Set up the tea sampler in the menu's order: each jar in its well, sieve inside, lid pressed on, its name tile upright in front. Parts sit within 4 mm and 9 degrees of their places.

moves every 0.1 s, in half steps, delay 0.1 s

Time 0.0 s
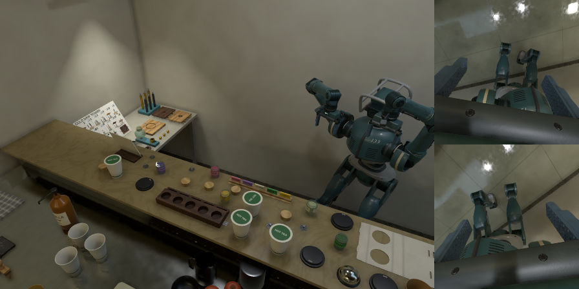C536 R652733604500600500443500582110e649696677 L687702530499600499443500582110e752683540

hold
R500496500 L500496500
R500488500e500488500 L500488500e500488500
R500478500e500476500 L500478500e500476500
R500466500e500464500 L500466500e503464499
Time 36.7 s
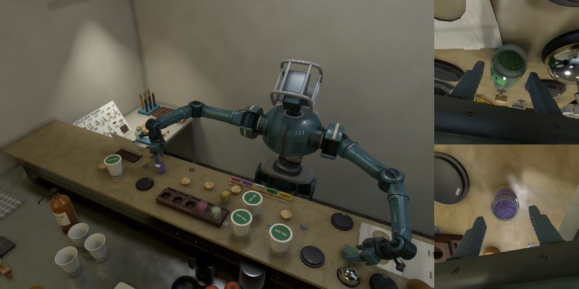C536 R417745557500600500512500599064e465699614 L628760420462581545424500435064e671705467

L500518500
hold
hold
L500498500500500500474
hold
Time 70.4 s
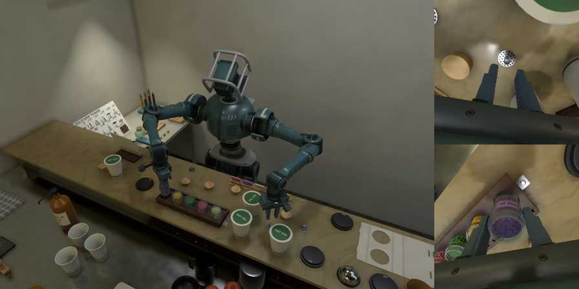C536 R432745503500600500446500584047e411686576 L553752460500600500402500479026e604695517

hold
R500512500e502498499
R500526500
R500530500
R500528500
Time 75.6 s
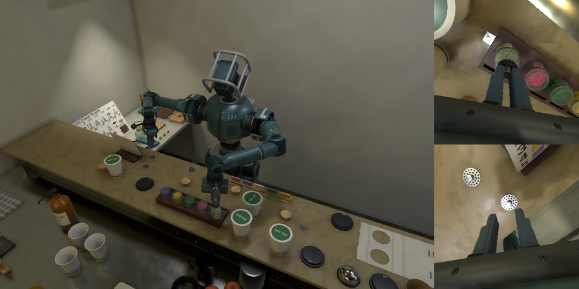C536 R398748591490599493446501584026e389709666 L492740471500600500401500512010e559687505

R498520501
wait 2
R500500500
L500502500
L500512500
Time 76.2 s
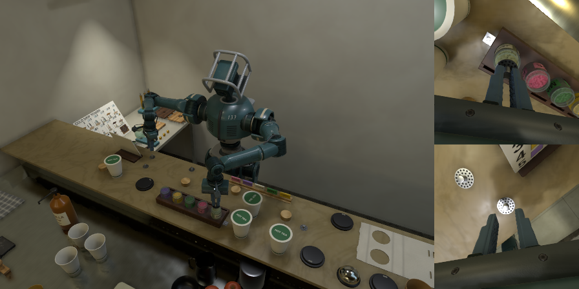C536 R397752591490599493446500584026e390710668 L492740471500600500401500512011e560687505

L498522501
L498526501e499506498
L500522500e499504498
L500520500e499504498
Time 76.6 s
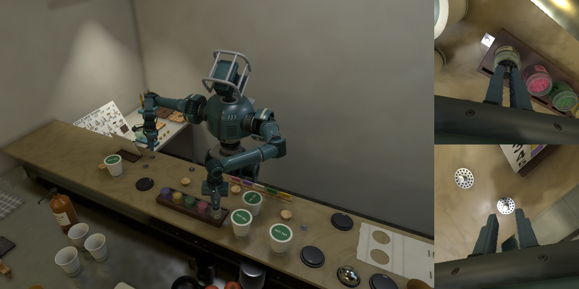C536 R397752591490599493446500584026e390710668 L492744471500600500401500512011e560689505

L500518500
hold
hold
L500502500500500500510
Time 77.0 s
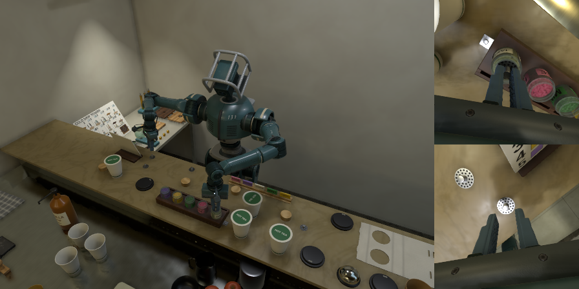C536 R397752592490599493446500584026e390710668 L492747471500600500401500512011e560689505

L500500500500500500508
hold
L500494500
L500476500
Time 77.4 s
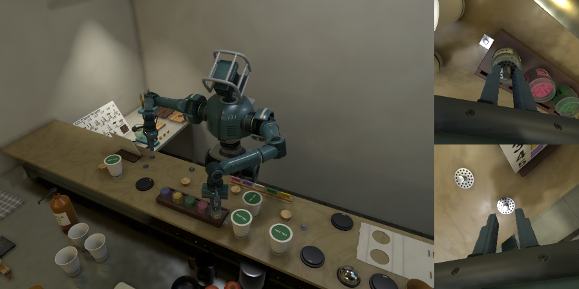C536 R397752591490599493446500584026e390710668 L492747471500600500401500512019e560689505

L497454506
L487444531
L476446562500500500507
L466468587
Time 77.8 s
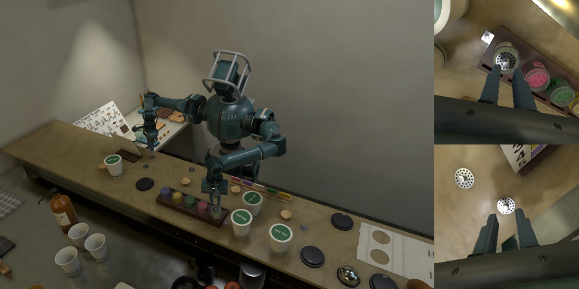C536 R397752591490599493446500584026e390710668 L491739474499600500401500512019e560686506

L462494601
L459508604
L459508604e477482507
L459508604
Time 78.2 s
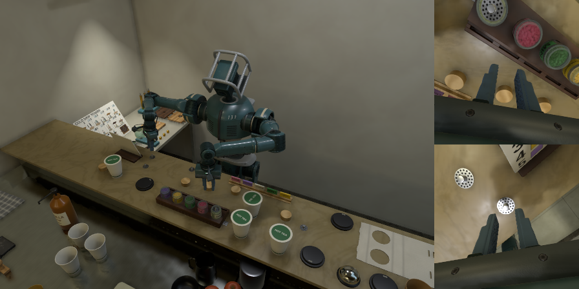C536 R397752591490599493446500584026e390710668 L484736493500600500401500512026e558682507

L460510606
L460508606
L459508604
L459508604
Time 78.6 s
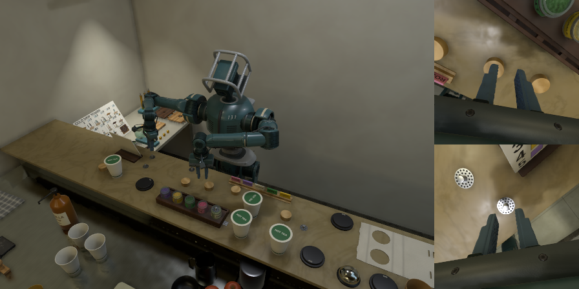C536 R397752591490599493446500584026e390710668 L475738515500600500401500512026e550679509

L459510604e438482523
L459508604
L459508604
L459510604500500500500
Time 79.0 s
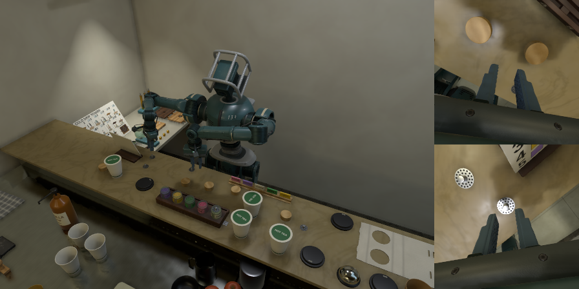C536 R397752591490599493446500584026e390710668 L467740537500600500401500512026e538676513

L462514601
L468532582
L477548559
L487550531
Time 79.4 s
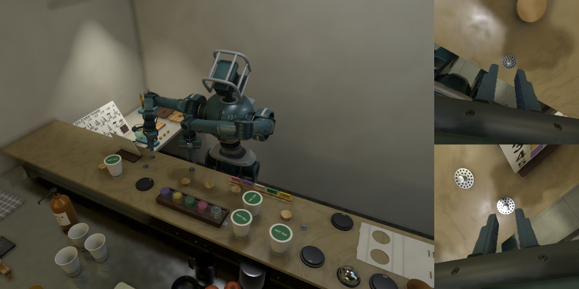C536 R397752592490599493446500584026e390710668 L459743557500600500401500512026e523675520

L497540511
L500522500
hold
hold
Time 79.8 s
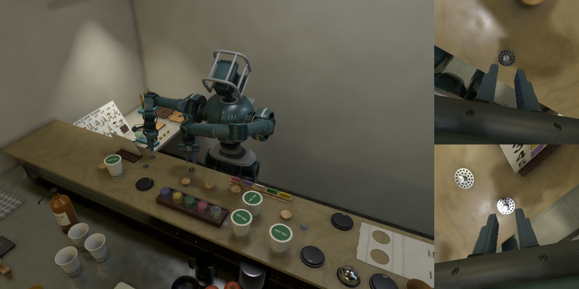C536 R397752591490599493446500584026e390710668 L458752562500600500401500512026e519679521

hold
L500516500
L501532502
L501548502e486516503
L499550503
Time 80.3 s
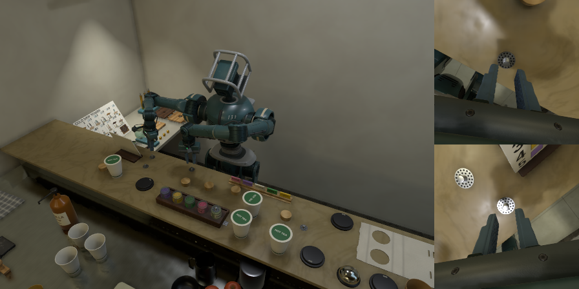C536 R397752591490599493446500584026e390710669 L457755562500600500401500512026e518680521

L501542502
L501528502
L500514500
hold
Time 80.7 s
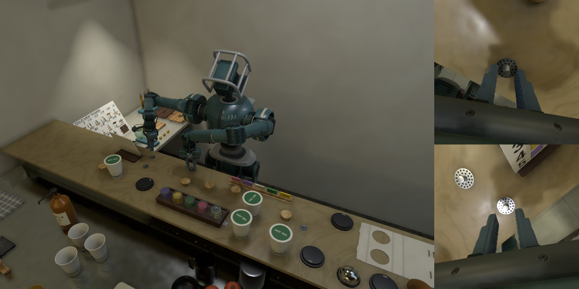C536 R397752591490599493446500584026e390710669 L458763562500600500401500512026e516684521

hold
L500500500499500498474
hold
hold
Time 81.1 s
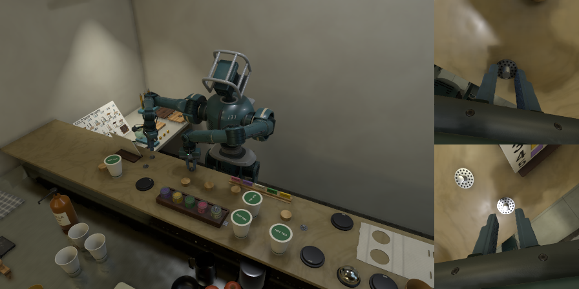C536 R397752591490599493446500584026e390710669 L457764562500600500401500512024e516684521

hold
hold
hold
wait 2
L501476497
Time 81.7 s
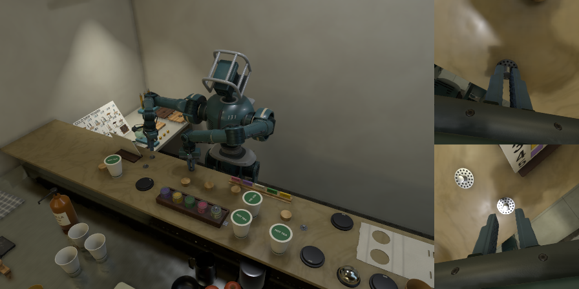C536 R397752591490599493446500584026e390710669 L457764562500600500401500512011e516684522

L502452490
L508432467
L514428441
L519440414
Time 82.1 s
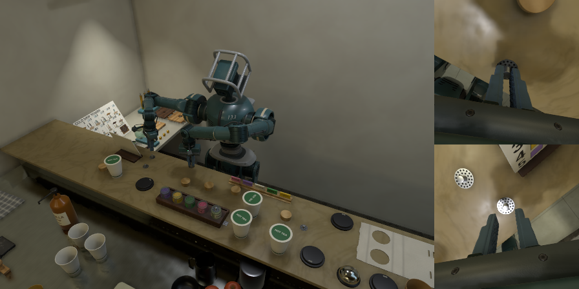C536 R397752592490599493446500584026e390710669 L458754557500600500401500512011e519680520

L523460400
L525470395
L525472392e560498476
L525474392500500500500e555500481
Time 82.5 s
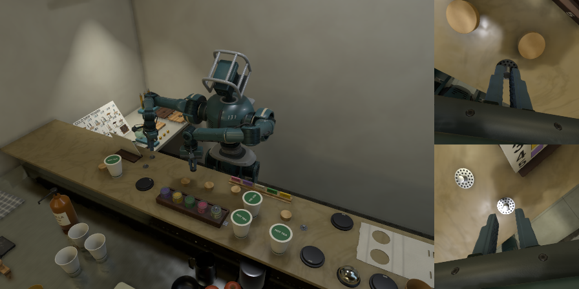C536 R397752591490599493446500584026e390710669 L463745537500600500401500512011e532679514

L525474392e548502484
L525474392e540504486
L525472391
L524472393
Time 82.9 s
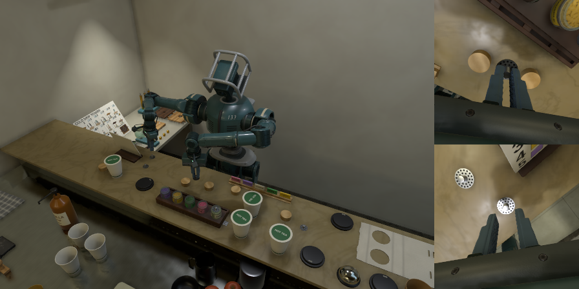C536 R397752591490599493446500584026e390710669 L468739514500600500401500512011e543679510

L524474393
L525474392
L525478395
L520502409
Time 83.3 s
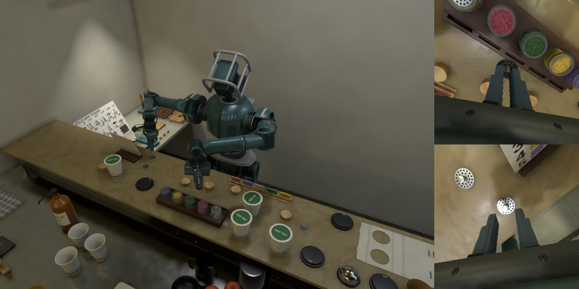C536 R397752591490599493446500584026e390710669 L474734492500600500401500512011e547681509

L515528429
L508540460
L503534485
L500520500
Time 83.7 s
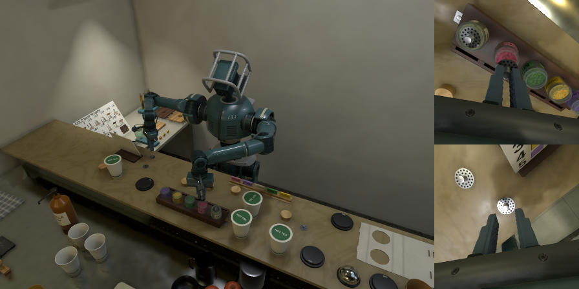C536 R397752591490599493446500584026e390710669 L476739479500600500401500512011e546685507

L501508502
hold
hold
L500512500
L500522500
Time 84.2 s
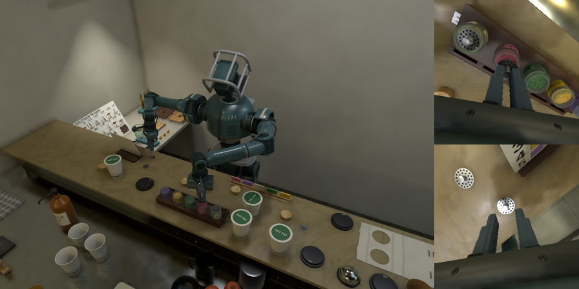C536 R397752591490599493446500584026e390710669 L477741479500600500401500512011e547686507

L500528500
L500524500
L500520500e500502500
L500516500
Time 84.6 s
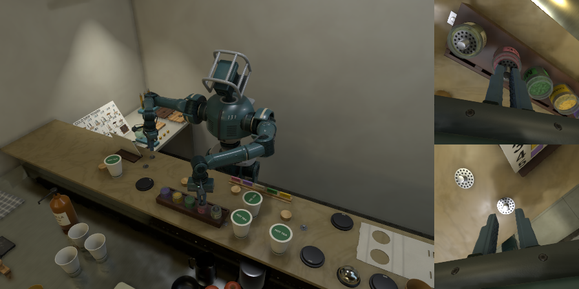C536 R397752591490599493446500584026e390710669 L477745479500600500401500512011e547689506

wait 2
L500504500
hold
R500502500 L500504500500502500510
R499516498 L500502500500502500508
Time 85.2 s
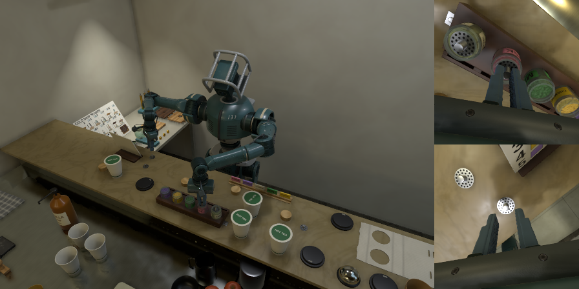C536 R397752592490599493446500584026e390710668 L477747479500600499401500512011e547688506

R501532497
R501546497 L500500500
R501550497 L500496500
R499542498 L500482500
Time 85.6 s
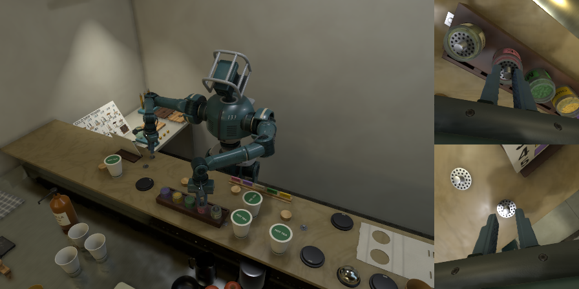C536 R397758591490599493446500584026e390711669 L477747479500600499401500513019e547688506

R499528498500500500474 L500464500
L500448500
R500504500 L500444500
L500452500
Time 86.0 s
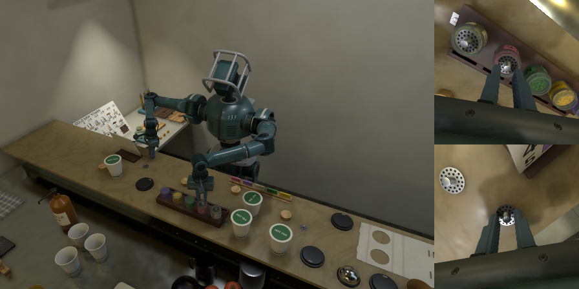C536 R397764591490599494446500584017e390711669 L477741479500600500401500513019e547686507

L500468500
L500484500
hold
hold
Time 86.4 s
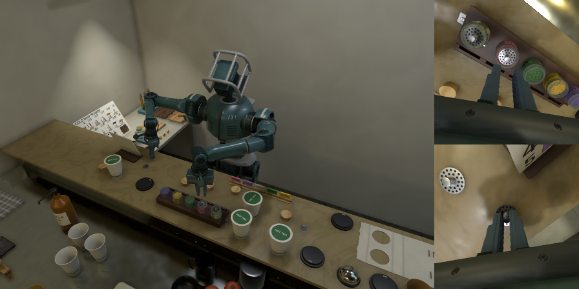C536 R397764591490599493446500584010e390711669 L477733479500600499401500513019e546683508

hold
R501476497 L522500495500494500507
R506452490 L551500490500490500500
R519432468500496500500 L583500482501486502500
R536432443501494502500 L602500479503482501500
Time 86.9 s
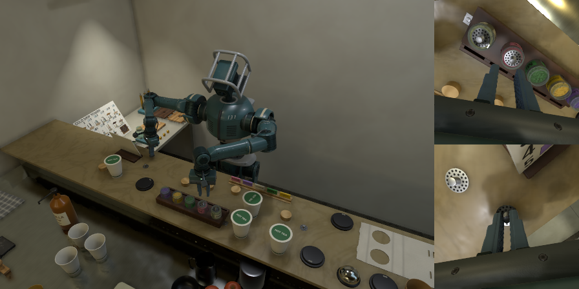C536 R398760590490599493446500584011e390710668 L481733478500600499400500510026e551683507

R549446421501492502500e469424401 L612500478502480499500e598496501
R556468408500492500500e477414386 L614502477501480497500e598496510
R559478404499492498500 L615500479500480500500
R560482404499490498500 L613500480500480500500
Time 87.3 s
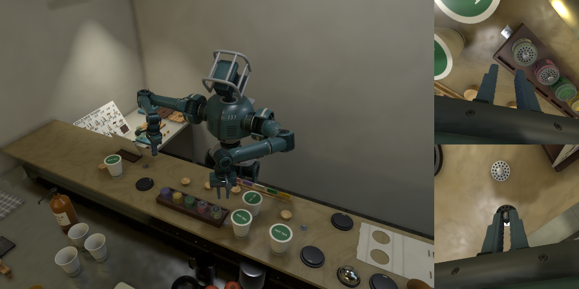C536 R407749575489599494442499581011e384696649 L503733474500600500400500496026e571682507

R561482401497490499500 L612500478500480500500
R561482401498490501500 L612500478502480499500
R560480404500490500500e529458386 L614500477502480499500
R560480404500490500500e537462393 L614500477500480500500
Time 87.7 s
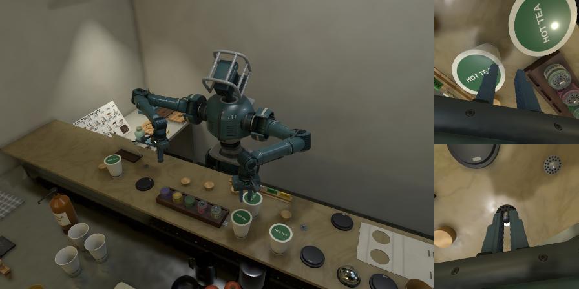C536 R420745555490599493436499577011e386684624 L527733469500600500402500482026e589685511

R560480404497490499500e544470398 L612500478499480498500
R560482404497490499500e549480403 L613500480499480498500
R560482402499492498500e554486404 L612500478500480500500
R560482404500492500500 L614502477502480499500
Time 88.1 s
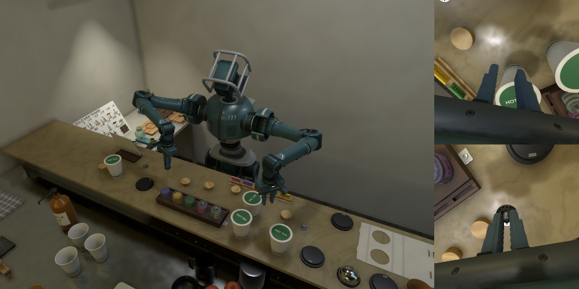C536 R432741536491599492431499573011e395677602 L551733465500600500405500468026e603689518

R560480404500490500500 L614502477502480499500
R559480404498490501500 L611506479499480498500
R559482404497490499500 L603522481499482498500
R559482404498490501500 L592544482500484500500e526520520
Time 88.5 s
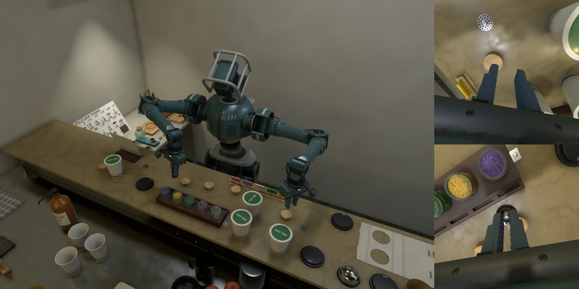C536 R445737515492599492427499568011e408677583 L574734460500600500411500454026e612694524

R559482404500490500500 L567568486500488500500e519516515
R559486404500492500500 L540576491499492498500e513516511
R548510419498492501500 L517564498e507516505
R536532439498494501500 L504544500e505516502
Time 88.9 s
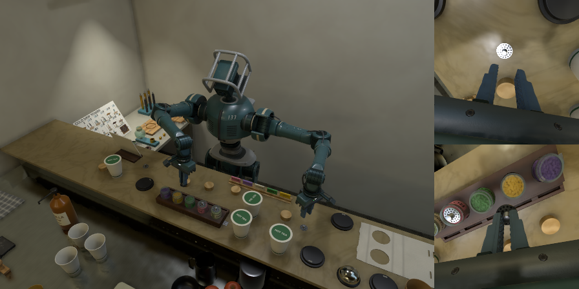C536 R458734496492599492422499563011e428680567 L589746457500600500415500447026e616698527

R518542466 L498522501e503510501
R506538486
R498524496
L500498500
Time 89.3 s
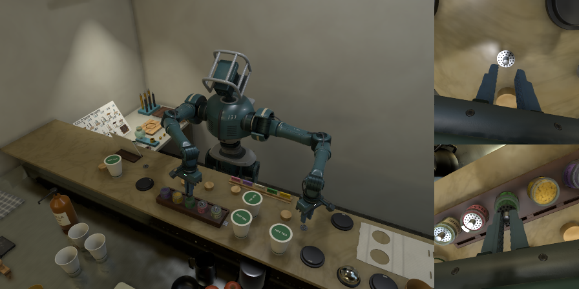C536 R463741487492599491421499561011e437686561 L590752457500600500416500446026e617700527

hold
hold
R498510501
R498518501
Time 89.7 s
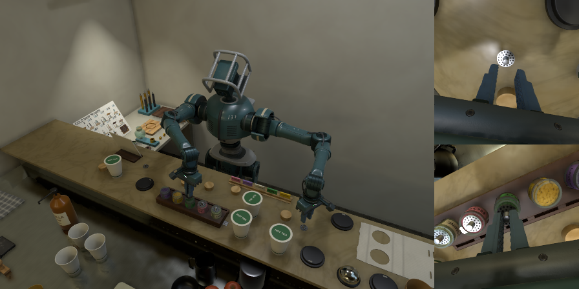C536 R463742487492599491421499561011e437687561 L590752457500600500416500446026e617700527

R500524500
R500522500
R501520502
R500514500
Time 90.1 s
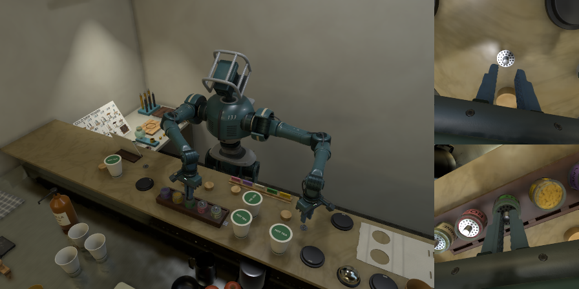C536 R463746487492599491421499561011e436689561 L590752457500600500416500446026e617700527

R500508500
hold
hold
R500502500500500500510 L500516500
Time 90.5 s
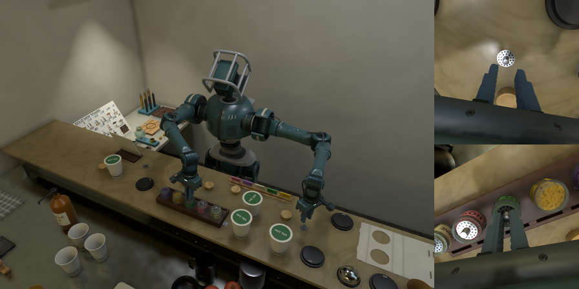C536 R463747487492599490421500561011e436689561 L590752457500600500416500446026e617700527

R500500500500500500508 L501532502
L502546504501500502500
R500496500 L501548502
R502482499 L501540502
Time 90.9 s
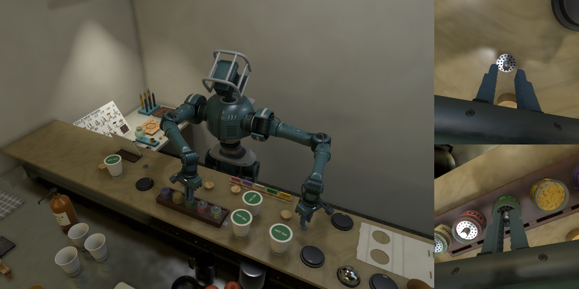C536 R463747487492599490421500561011e436689561 L590759457500600501416500446026e617701527

R502464499 L498528501500500500474
R501448502
R501442502 L500504500
R500452500
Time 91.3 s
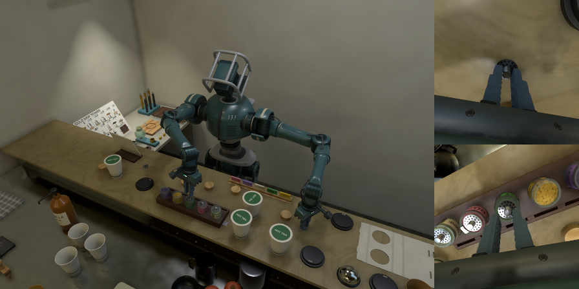C536 R463739487492599490421500561019e437686561 L590764457500600501416500446011e617702527

R500468500
R500484500
hold
hold
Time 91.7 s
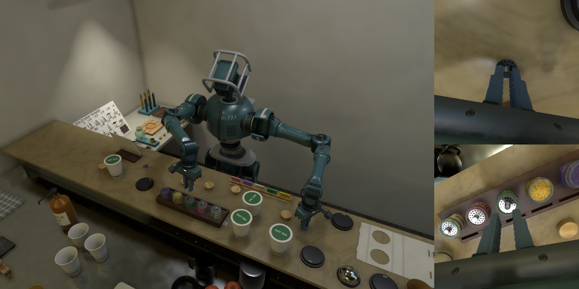C536 R463733487492599490421500561019e438683562 L590764457500600501416500446011e617702527

hold
R484504517502500499507 L498476501
R466506538502502499500 L496448500
R443506563501504497500e411476546 L488416502
R431508580501504497500e401474560 L476398506499502498500e494472497
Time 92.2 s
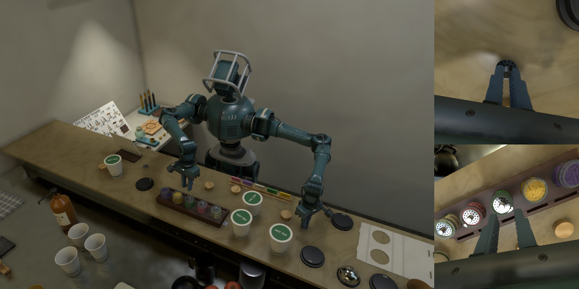C536 R460734491492599491421499561026e433682564 L590759457499600501416500446011e617702527

R424508589504506498500 L458396510500504500500e487466493
R424510589505506497500 L441404517500504500500
R423510587 L422424520500506500500
R424510589504504498500 L406442524500506500500
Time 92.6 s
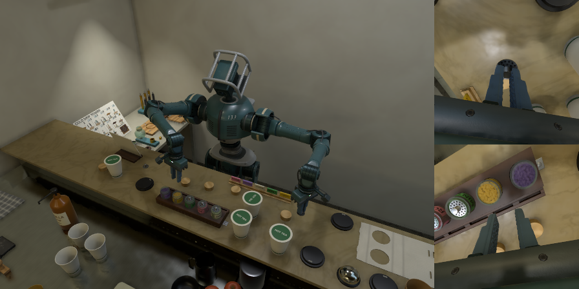C536 R445736508494600493423500564026e412678578 L582738460500600500415500448011e615696526

R424508589504506498500 L395462527502508499500
R424510589504506495500 L389478530500508500500
R423512587504506495500e444508592 L389492530500508500500e460472475
R424510589504506498500 L389498530501508502500
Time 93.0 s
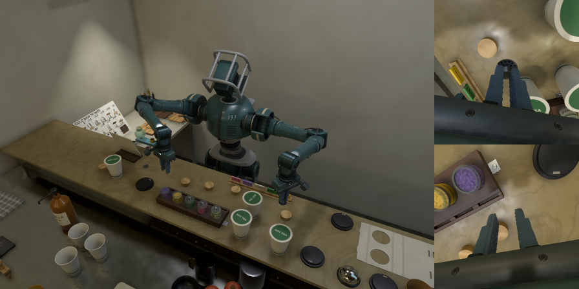C536 R429738526496600495426500567026e397680596 L561729465500600500412500453011e608690521

R426508588504506498500 L388500531501508502500
R426510588504506498500 L385502530500508500500
R423510587505504497500 L387502529500508500500
R424510589505504497500 L387502529500508500500e428476474
